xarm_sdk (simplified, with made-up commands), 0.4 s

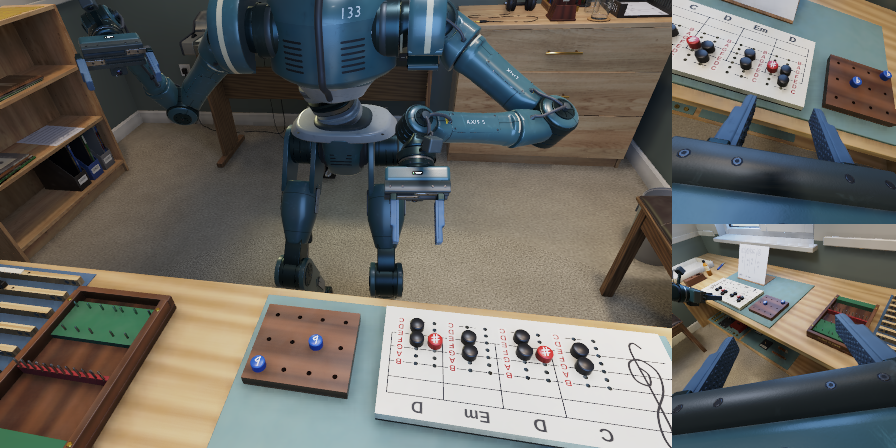R 294 -360 1099, 75 59 -31, 64 -76 10, 110. L 470 210 890, 81 5 -58, 6 -100 0, 61. Base. Camera 1001 184 1349, -76 -16 -63, -16 99 -6
right.set_servo_cartesian([293.6, -360.1, 1099.0, 162.7, -71.3, 56.7])
right.set_gripper_position(850)
left.set_servo_cartesian([470.3, 210.3, 889.7, -179.8, -54.4, 3.5])
left.set_gripper_position(471)
base.move(0.0, 0.0, 0.0)

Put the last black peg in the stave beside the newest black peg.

finish()
